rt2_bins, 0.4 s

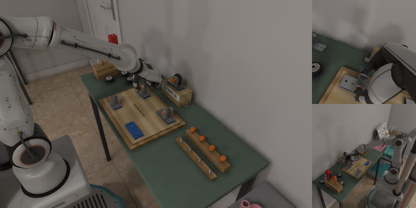R 584 179 68, -4 36 -93, 100 -1 -4, 27, tips 21 32 177, 21 96 178, 9 64 89, -15 61 79, -32 60 72. Base. Camera 185 -621 665, 39 68 -62, 85 -52 -3

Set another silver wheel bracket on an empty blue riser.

0 129 128 145 128 128 128 180 128 119 128 128 138 128 128 127 134 128 127 129 128 128 131 128 128 128
